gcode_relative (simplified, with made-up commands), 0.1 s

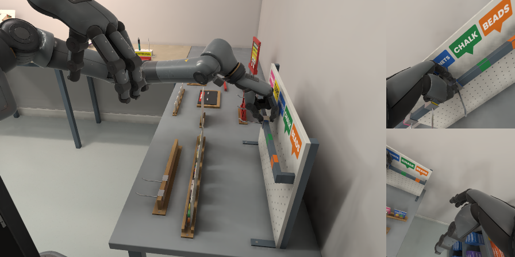R 539 22 486, 0 0 -100, 100 0 0, 96, tips 17 -13 122, 29 106 123, 6 107 125, -18 107 121. L 729 436 252, 19 4 -98, -95 -24 -19, 0, tips 28 -48 120, 26 -77 125, 6 -35 77, -12 -33 68. Base. Camera 809 -277 638, -32 78 -53, 92 39 1

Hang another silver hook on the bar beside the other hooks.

T2 G91 G1 X0.1 Y0.0 Z-0.7 A0.0 B-0.2 C0.0 S0.0
